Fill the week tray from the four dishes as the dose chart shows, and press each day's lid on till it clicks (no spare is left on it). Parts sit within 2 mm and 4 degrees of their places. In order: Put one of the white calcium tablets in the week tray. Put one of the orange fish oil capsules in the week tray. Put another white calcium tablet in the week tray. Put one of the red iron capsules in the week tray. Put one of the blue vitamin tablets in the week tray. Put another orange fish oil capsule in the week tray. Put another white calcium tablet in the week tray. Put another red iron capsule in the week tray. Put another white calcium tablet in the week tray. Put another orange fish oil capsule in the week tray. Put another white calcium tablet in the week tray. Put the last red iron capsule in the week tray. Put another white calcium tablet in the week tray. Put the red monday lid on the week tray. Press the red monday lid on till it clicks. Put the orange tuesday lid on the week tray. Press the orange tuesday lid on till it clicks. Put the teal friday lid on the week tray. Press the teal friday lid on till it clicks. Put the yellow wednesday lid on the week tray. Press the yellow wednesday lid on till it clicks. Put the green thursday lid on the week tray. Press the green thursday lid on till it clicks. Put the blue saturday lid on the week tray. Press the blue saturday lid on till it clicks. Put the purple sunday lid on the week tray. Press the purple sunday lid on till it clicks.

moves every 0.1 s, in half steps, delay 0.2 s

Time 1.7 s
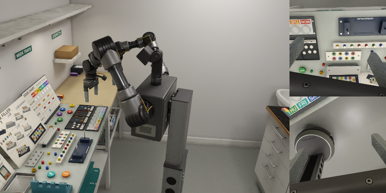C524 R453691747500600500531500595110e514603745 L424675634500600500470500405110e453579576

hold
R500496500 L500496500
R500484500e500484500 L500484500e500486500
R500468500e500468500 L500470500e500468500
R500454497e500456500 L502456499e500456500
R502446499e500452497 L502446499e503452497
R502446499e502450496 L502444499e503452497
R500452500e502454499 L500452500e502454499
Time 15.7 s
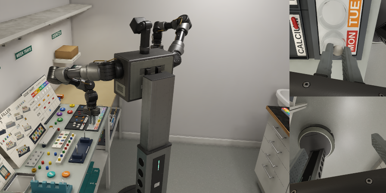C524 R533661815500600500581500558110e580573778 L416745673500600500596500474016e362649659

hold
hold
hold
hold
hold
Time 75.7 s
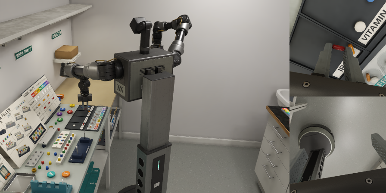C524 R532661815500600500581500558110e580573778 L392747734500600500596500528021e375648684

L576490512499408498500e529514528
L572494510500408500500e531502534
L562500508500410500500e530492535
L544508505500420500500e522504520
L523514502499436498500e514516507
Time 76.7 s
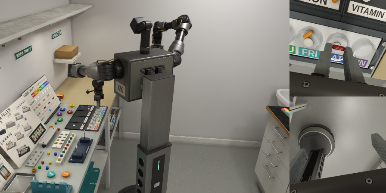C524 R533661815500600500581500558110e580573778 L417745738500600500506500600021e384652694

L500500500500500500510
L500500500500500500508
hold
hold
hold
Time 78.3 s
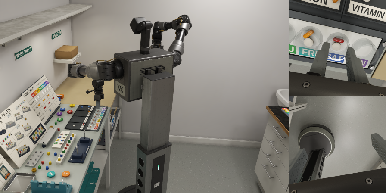C524 R533661815500600500581500558110e580573778 L417745738500600500506500600029e384652694

L422502529
L421508530
L433510526
L453506519
L477502509
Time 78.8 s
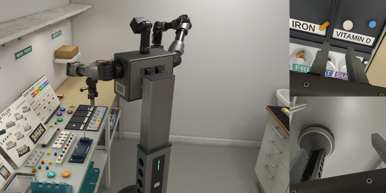C524 R533661815500600500581500558110e580573778 L402744743500600499506501600029e382649693

hold
L500500500
hold
hold
L499520498
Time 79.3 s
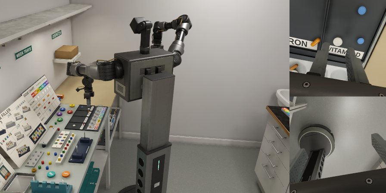C524 R533661815500600500581500558110e580573778 L395745746500600500506500600029e383649693

L499538498
L499540498
L498528501
L499520498
L500512500
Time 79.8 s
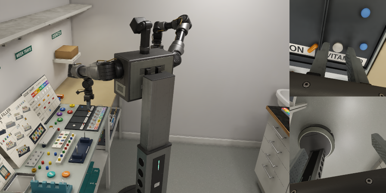C524 R533661815500600500581500558110e580573778 L395751746500600499506501600029e385652694

hold
hold
hold
L500500500500500500485
hold
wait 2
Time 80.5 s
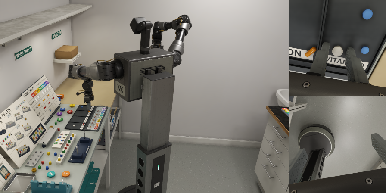C524 R533661815500600500581500558110e580573778 L395753746500600500506500600029e386654694

hold
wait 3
L502486499
L506470500
L528458505
L555456509
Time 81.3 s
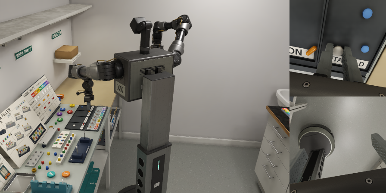C524 R533661815500600500581500558110e580573778 L395752746500600500506500600017e385654694

L577466514
L584478516e531488531
L581490515
L571498513
L552508509
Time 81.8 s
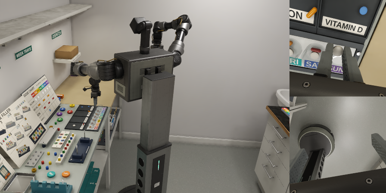C524 R533661815500600500581500558110e580573778 L411743749500600500506500600017e388650698

L529514504
L510512502502500499500
L503506500
hold
hold
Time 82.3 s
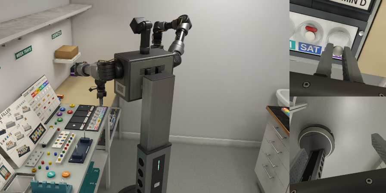C524 R533661815500600500581500558110e580573777 L420745751500600500506500600017e395651702

hold
L500500500500500500510
L500500500500500500508
hold
hold
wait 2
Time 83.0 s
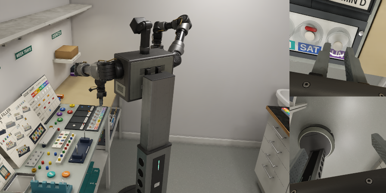C524 R533661815500600500581500558110e580573777 L420746751500600500506500600025e394652702

hold
hold
L495490497500500500533
L485482494500504500500
L459480485500520500500
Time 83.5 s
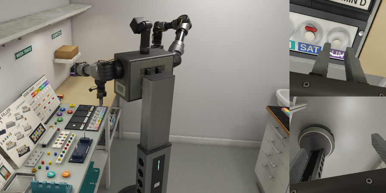C524 R533661815500600500581500558110e580573777 L420746751500600500506500600025e394652702

L430486476500542500500
L406490467500562500500
L397490462500574500500
L397488462500578500500
L398490463500580500500
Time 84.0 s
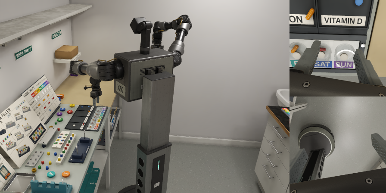C524 R533661815500600500581500558110e580573777 L408742746500600500531500595058e385647696

L398490463500580500500
L398488463500580500500e462458461
L397488462500582500500e466460463
L398490463500580500500
L406502467500570500500
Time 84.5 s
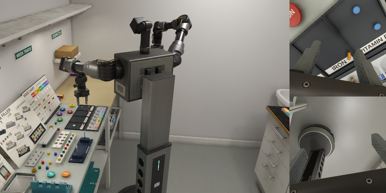C524 R533661815500600500581500558110e580573777 L382739736500600500585500553058e373638685

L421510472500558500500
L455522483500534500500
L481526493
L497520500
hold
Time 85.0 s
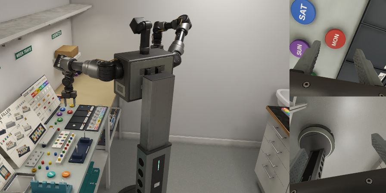C524 R532661815500600500581500558110e580573777 L361740728501600500600499500058e369634679

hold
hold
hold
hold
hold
